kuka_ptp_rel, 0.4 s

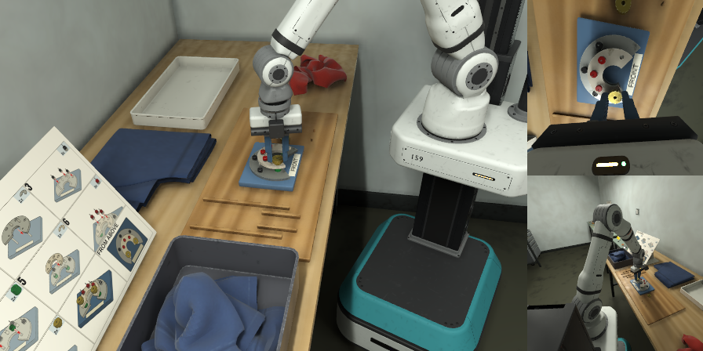R joints 41 24 118 0 38 104, 400 -302 75, 0 0 -100, -57 82 0, 24. Torso joints 445. Base. Camera 1149 189 721, -64 -46 -62, -54 84 -6

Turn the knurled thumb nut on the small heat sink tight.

PTP_REL {A1 -0.01, A2 0.02, A3 -0.02, A4 -0.02, A5 -0.01, A6 -0.10}
GRIP(39.3)
